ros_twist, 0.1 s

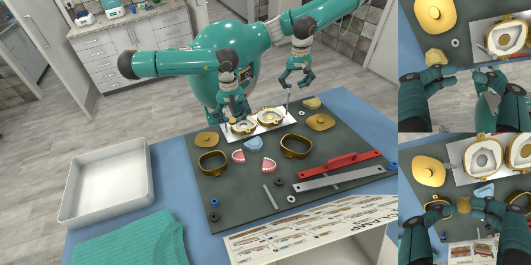R 444 -169 148, 1 1 -100, 25 97 1, 21, tips 0 -21 130, 12 16 131, -12 17 131. L 378 141 132, 0 -1 -100, -33 -95 1, 25, tips 0 21 129, 12 -20 131, -12 -21 131. Base. Camera 988 -393 686, -71 12 -70, 33 93 -18

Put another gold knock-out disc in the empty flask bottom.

right_twist: {linear: {x: -0.153, y: 0.185, z: -0.006}, angular: {x: -0.01, y: 0.00, z: -0.08}}
right_gripper: {position: 0.006}
right_thumb: {thumb_x: 0.000, thumb_y: 0.000, thumb_z: 0.000}
right_index: {index_x: 0.000, index_y: 0.000, index_z: 0.000}
right_middle: {middle_x: 0.000, middle_y: 0.000, middle_z: 0.000}
left_twist: {linear: {x: 0.000, y: 0.000, z: 0.000}, angular: {x: 0.00, y: 0.00, z: 0.00}}
left_gripper: {position: 0.025}
left_thumb: {thumb_x: 0.000, thumb_y: 0.000, thumb_z: 0.000}
left_index: {index_x: 0.000, index_y: 0.000, index_z: 0.000}
left_middle: {middle_x: 0.000, middle_y: 0.000, middle_z: 0.000}
cmd_vel: {linear: {x: 0.000, y: 0.000}, angular: {z: 0.00}}
